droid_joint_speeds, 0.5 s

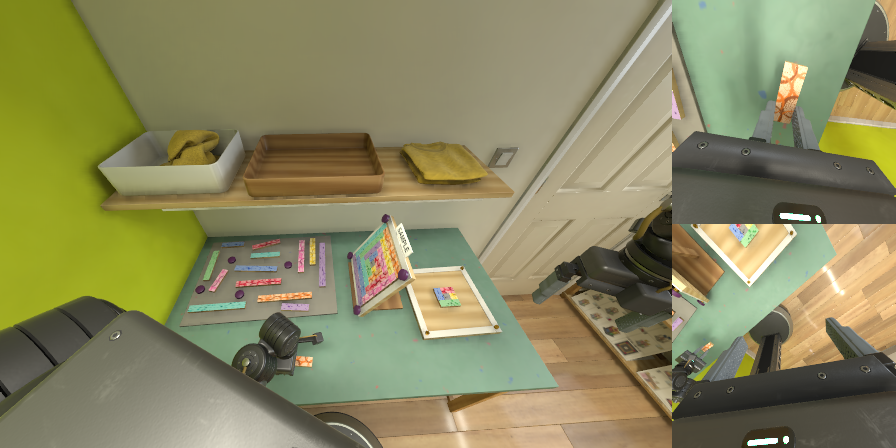R joints 120 41 -107 120 -81 21 167, 453 -280 456, 0 0 -100, 0 -100 0, 110. L joints -24 -5 4 124 -18 -100 -56, 253 234 68, 1 0 -100, -93 -37 -1, 25. Torso joints 927. Base. Head 24 44. Camera 120 32 827, 66 29 -69, 41 -91 0

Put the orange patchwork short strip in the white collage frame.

[0.01, 0.01, 0.00, 0.02, 0.00, 0.00, 0.01, 0.00, -0.01, 0.00, 0.00, 0.01, 0.00, 0.00, 0.01, 0.84, 0.000, 0.000, 0.000, -0.243, 0.00, 0.00]
